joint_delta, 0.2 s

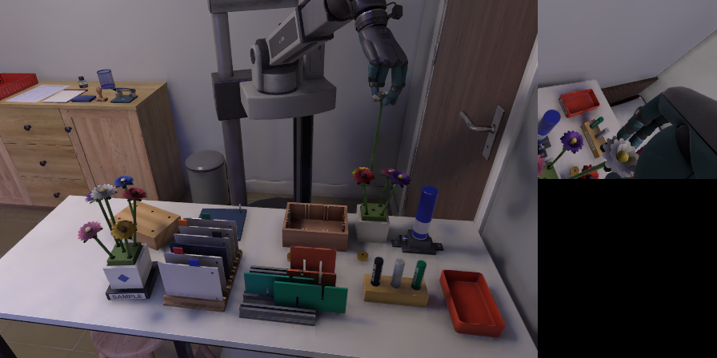R joints -7 114 121 -1 -79 -2, 698 84 386, -1 -5 -100, 99 13 -2, 34, tips 15 20 121, 23 70 123, 6 69 122, -8 29 64, -17 31 57. Torso joints 640. Base. Camera 1370 -302 653, -83 16 -53, 21 98 -4

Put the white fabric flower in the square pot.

R488456489496545506486t502516496i499493499m500492497r500500499l501499501 B500500500
